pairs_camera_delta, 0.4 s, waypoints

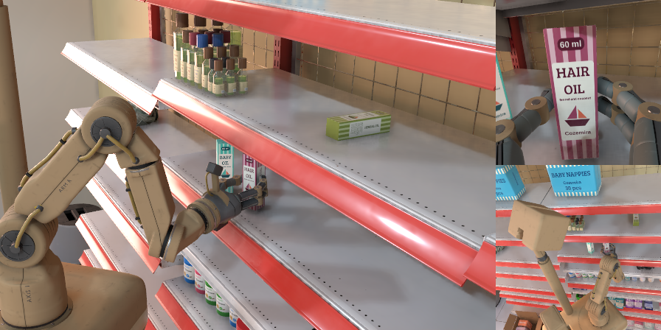R 9 32 1090, 62 -41 67, 78 24 -58, 29, tips 0 -24 123, 10 19 124, -10 20 124. Camera 1666, 2 -93 -36

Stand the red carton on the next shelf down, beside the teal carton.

position x=+0 y=+5 z=+3 rotation rx=-0.1 ry=+0.0 rz=+0.0 grip=-15 thumb thumb_x=+0 thumb_y=+6 thumb_z=-2 index index_x=+0 index_y=-5 index_z=-2 middle middle_x=+0 middle_y=-4 middle_z=-1
